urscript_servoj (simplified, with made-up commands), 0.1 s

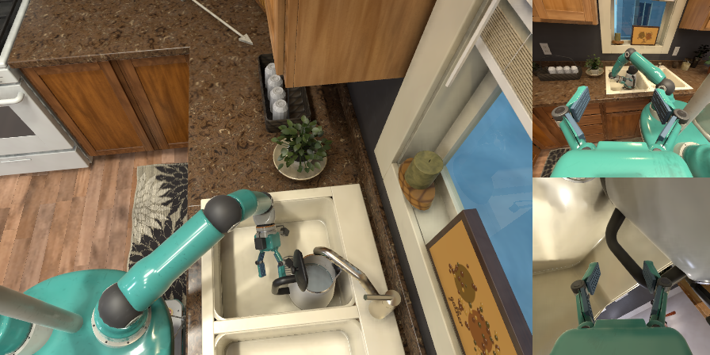R joints 53 47 89 125 -85 25, 159 -579 860, -87 -4 -50, -30 -76 58, 69. L joints 5 9 99 63 96 71, 391 92 1319, -16 -99 -7, -99 16 1, 96. Torso joints 574. Camera -155 -554 2009, 51 -3 -86, -10 -99 -2
right: servoj([0.9173, 0.8264, 1.5532, 2.1900, -1.4917, 0.4408])
right: rq_move(71)
left: servoj([0.0909, 0.1524, 1.7346, 1.0930, 1.6725, 1.2422])
left: rq_move(0)
set_torso([0.574])

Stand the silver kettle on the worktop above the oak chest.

right: servoj([0.9515, 0.8169, 1.6000, 2.1570, -1.4510, 0.4550])
